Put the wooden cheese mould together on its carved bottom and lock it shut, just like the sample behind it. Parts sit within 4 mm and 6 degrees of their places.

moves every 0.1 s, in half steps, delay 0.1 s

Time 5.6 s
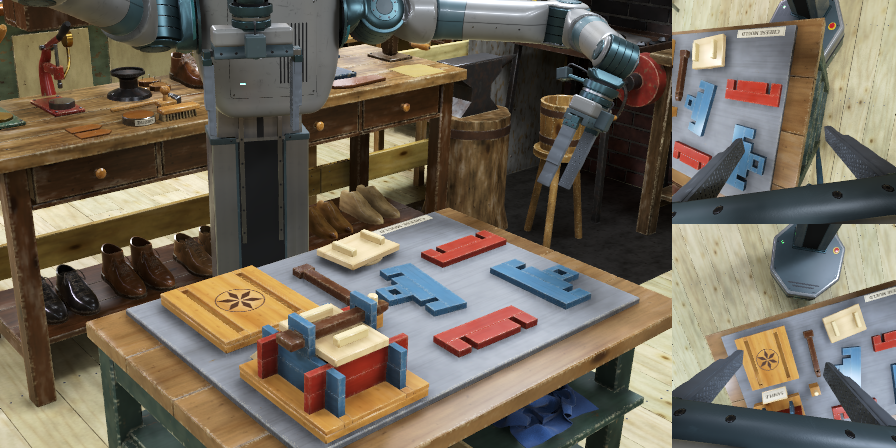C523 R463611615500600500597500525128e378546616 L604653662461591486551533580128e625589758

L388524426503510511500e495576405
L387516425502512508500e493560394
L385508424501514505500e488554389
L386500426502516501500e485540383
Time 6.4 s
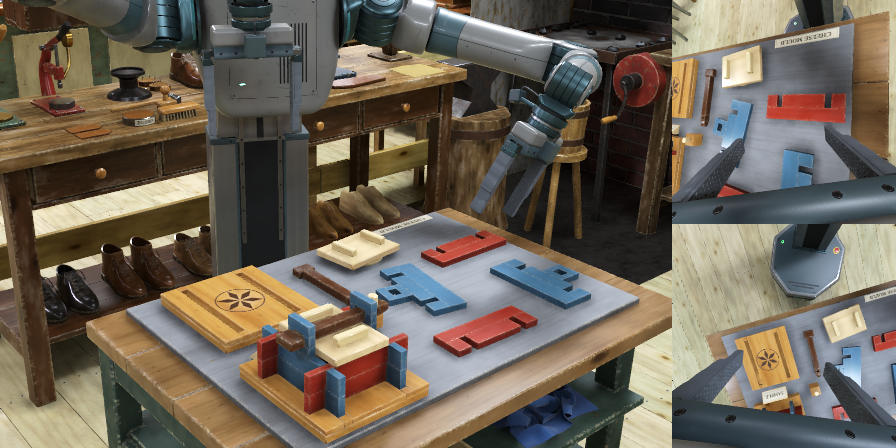C523 R463611615500600500597500525128e378546616 L570657639455589495559534573128e623607727

L400482446501520487500e470486381
L406482450500520484500e468474384
L412482456498520483500e465470389
L419480460498518480500e462466394
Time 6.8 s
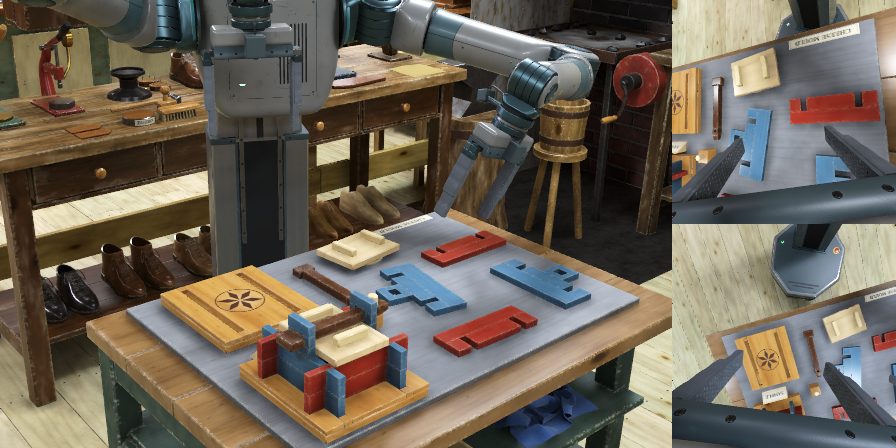C523 R463611615500600500597500525128e379546616 L556656632460592500568530567128e619605708

L426480464498518480500e461460401
L436480467497516477500e461454408
L443482471497516477500e462448415
L450482475497514477500e460450421
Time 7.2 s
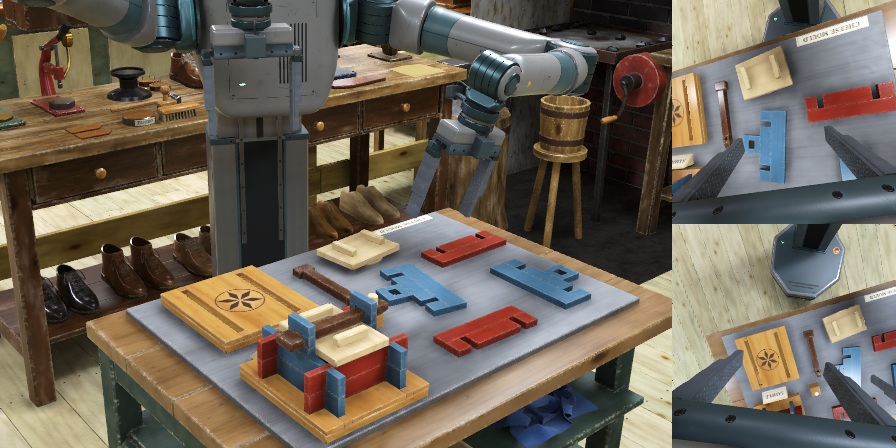C523 R463611615500600500597500525128e379546616 L544653625472596503578521559128e613599693

L456482477497514477500e461450428
L461480480497512477500e459450432
L469482482496510479500e461450440
L475482483496510479500e466454450
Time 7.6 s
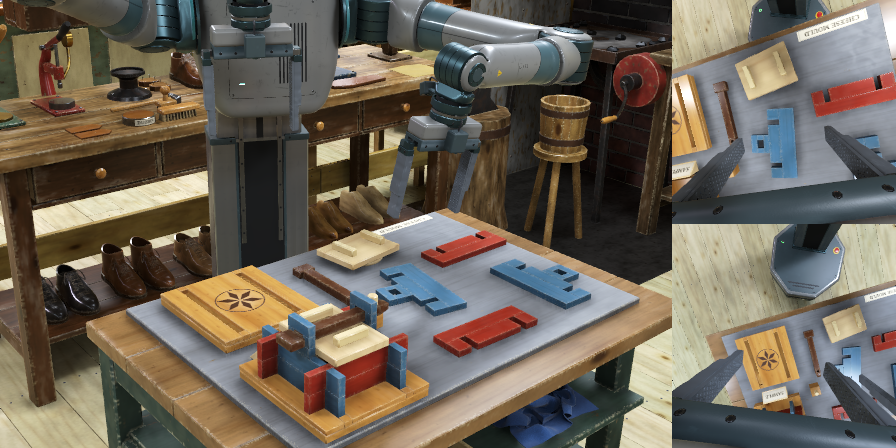C523 R463611615500600500597500525128e379545616 L537650621483599503584512553128e607591682

L480484486495508481500e468456456
L482484487496508484500e469462461
L485486489496506486500e474466469
L489486491497504489500e475472471
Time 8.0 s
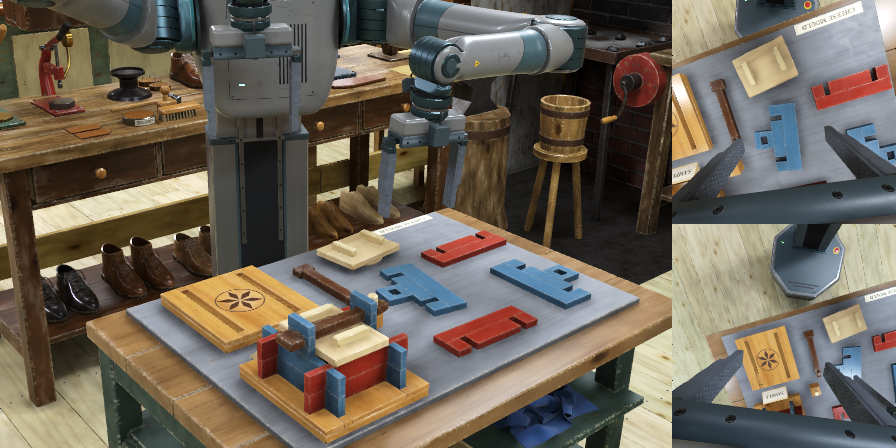C523 R463611615500600500597500525128e378546616 L534648619494600502587505549128e602584675

L492488493497504489500e480474479
L495492497e486478485
L497494498499502495500e490486489
Le494492494
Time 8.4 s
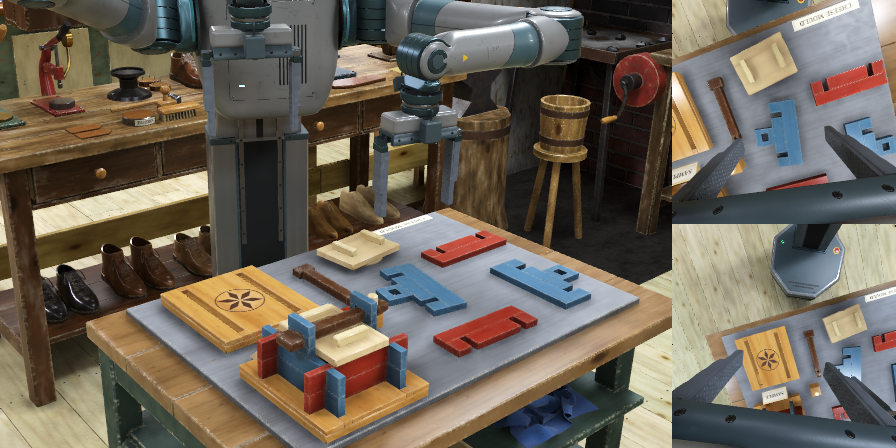C523 R463611615500600500597500525128e378546616 L533647617499600501588501547128e599580671

hold
hold
hold
hold
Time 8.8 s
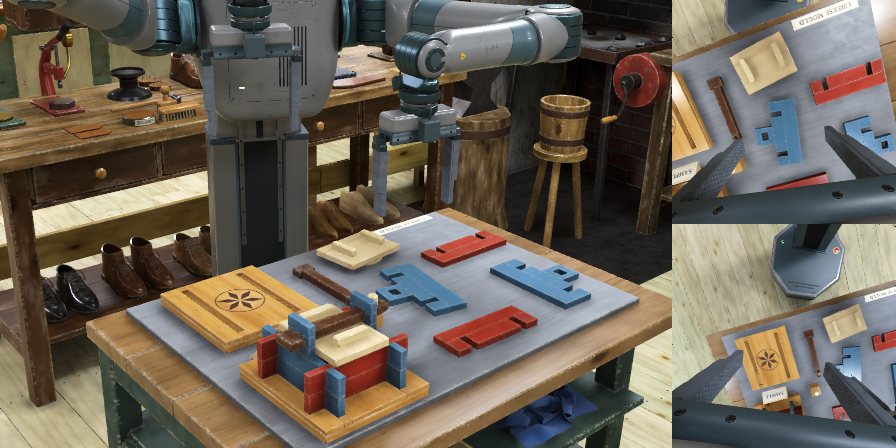C523 R463611615500600500597500525128e378546616 L533647617500600500588500547128e599578671

hold
hold
hold
L498496503
L497496505
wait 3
L499500502498500499487
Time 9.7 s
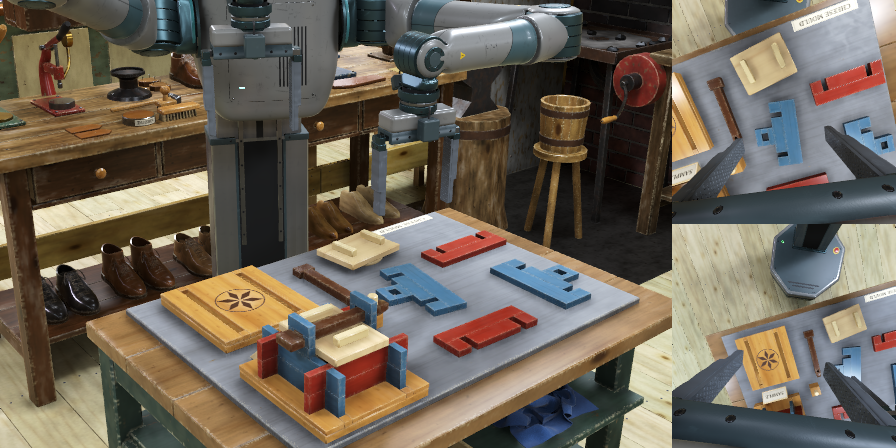C523 R463611615500600500597500525128e378546616 L533646617500600500588500547128e599578671

L499514502
L499534502498500499486
L499566502
L500592500500500500489
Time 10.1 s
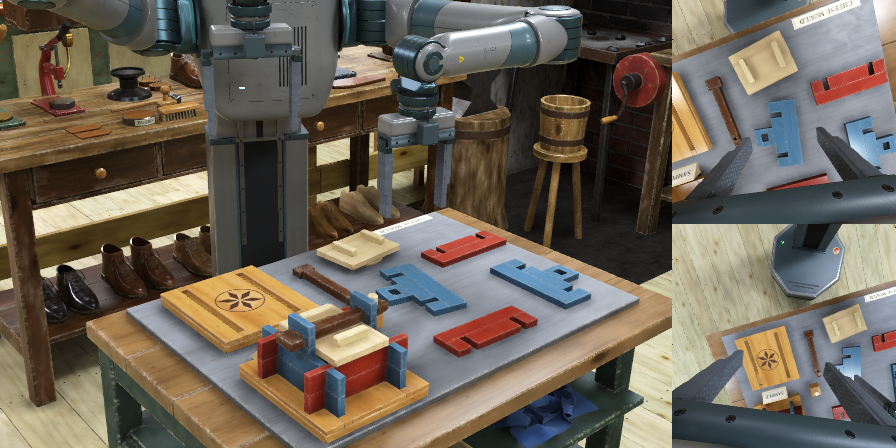C523 R463611615500600500597500525128e379546616 L533649617500600500588500547103e599579671

L500612500
L500616500
L499600502e493556496
L499576502e493538496
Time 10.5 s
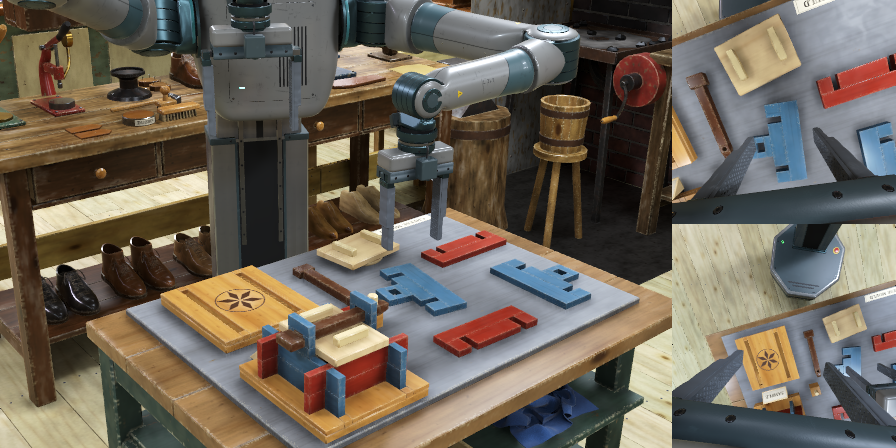C523 R463611615500600500597500525128e378546616 L533666617500600500588500547092e599588670

L499544502498500499500
L499522502
hold
hold
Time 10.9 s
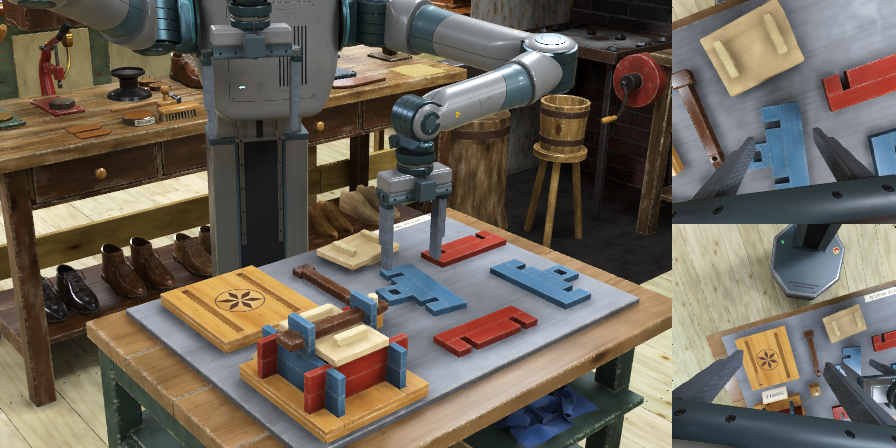C523 R463611615500600500597500525128e378546616 L533673617500600500588500547092e598593670

hold
hold
L500508504
L499520506
L499534506
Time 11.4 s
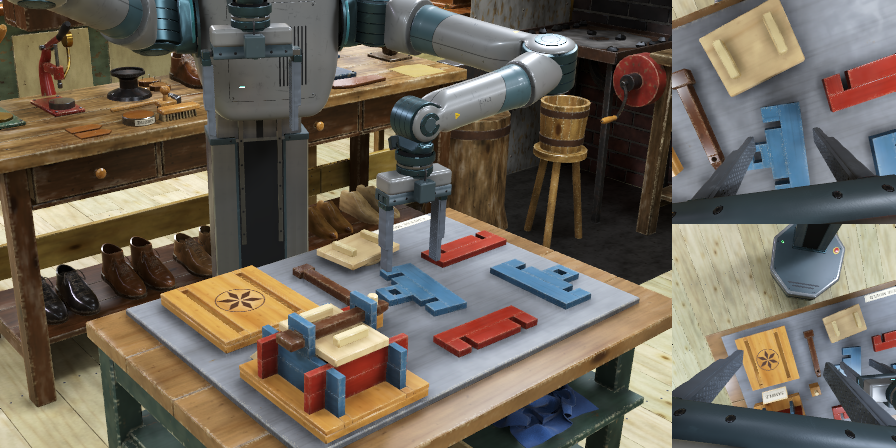C523 R463611615500600500597500525128e378546616 L533674617500600500588500547092e598593670

L497542505
L498540503
L498534503
L499522502
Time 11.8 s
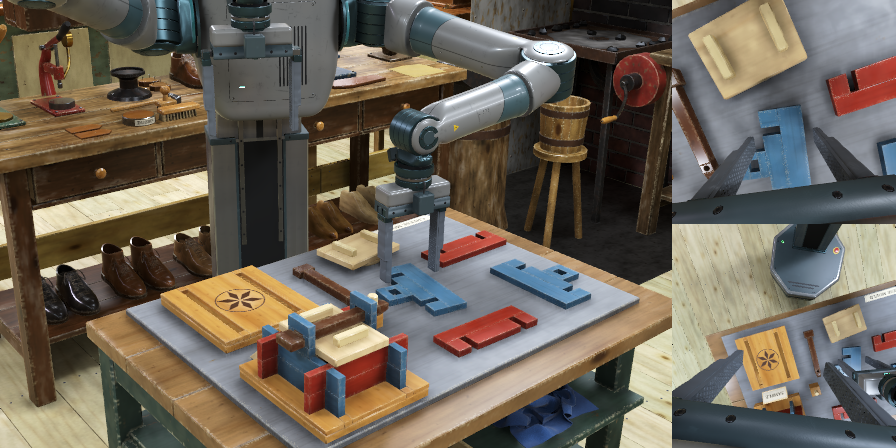C523 R463611615500600500597500525128e378546616 L533680618500600500588500547092e597596670

hold
hold
L499500502500500500460
L499498502500500500460
